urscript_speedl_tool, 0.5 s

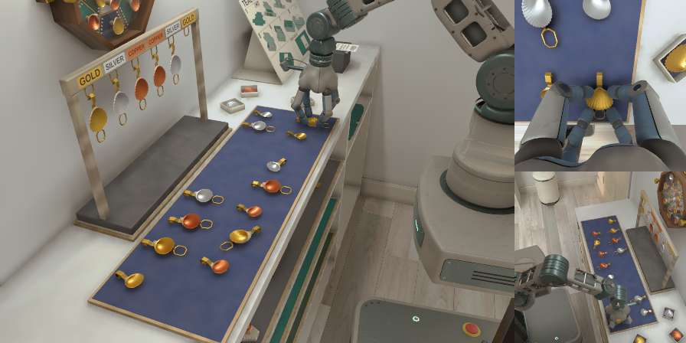R 147 599 1131, -5 100 2, 92 4 40, 37, tips 0 -28 158, 30 0 157, 0 28 157, -29 0 157. Base. Camera 631, -1 57 82, 100 2 0

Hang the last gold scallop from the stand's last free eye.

speedl(in_tool([0.000, 0.000, 0.002, 0.00, 0.00, 0.00]), a=5)
rq_move(240)
set_thumb([0.000, 0.015, -0.004])
set_index([-0.018, 0.000, -0.006])
set_middle([0.000, -0.022, -0.007])
set_ring([0.018, 0.000, -0.006])
set_base([0.000, 0.000, 0.000])
